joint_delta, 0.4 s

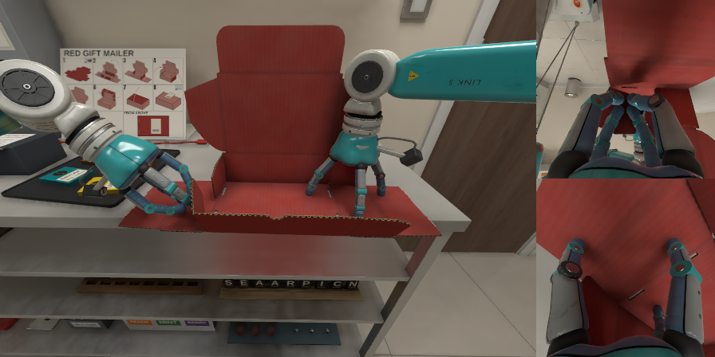R joints 63 33 -64 77 -110 86 144, 513 -159 812, 0 0 -100, 1 100 0, 126, tips 0 -73 123, 73 0 123, 0 73 123, -73 0 123. L joints 42 51 -50 102 -88 57 89, 438 138 847, 3 -67 -74, 69 55 -47, 12, tips 0 12 123, 12 0 123, 0 -13 123, -11 0 123. Torso joints 441. Base. Head 0 32. Camera 165 0 1056, 85 0 -52, 0 -100 0

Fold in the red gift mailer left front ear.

R491497493494492487492491t500507502i493500503m500491503r500500500 L627393422451439592562501i500500500m500500500r498500500 B500500500
